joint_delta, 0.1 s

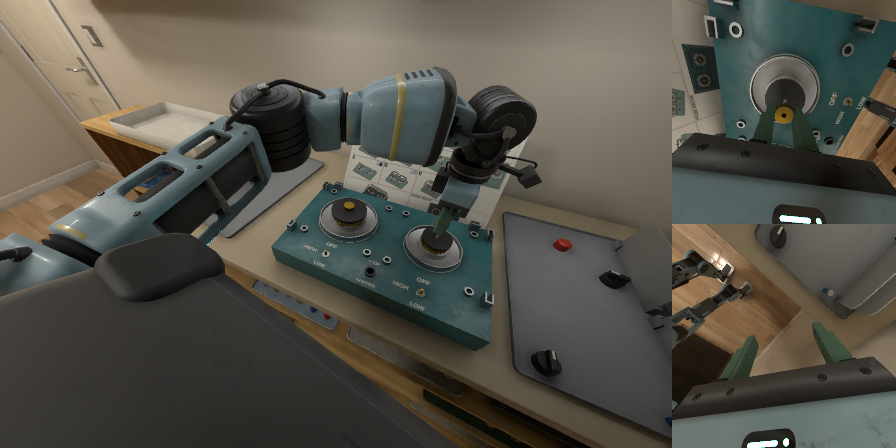R joints 120 71 -73 125 -73 108 -3, 366 -329 219, 0 1 -100, 87 -50 -1, 76. L joints 120 13 -92 75 -83 92 155, 549 39 143, 0 1 -100, -100 -4 0, 24. Torso joints 440. Base. Head 34 46. Camera 162 44 474, 58 38 -72, 55 -83 0

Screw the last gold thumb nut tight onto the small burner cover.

R502500502500502501501500 L509493492491510494513489 T499 B500500500
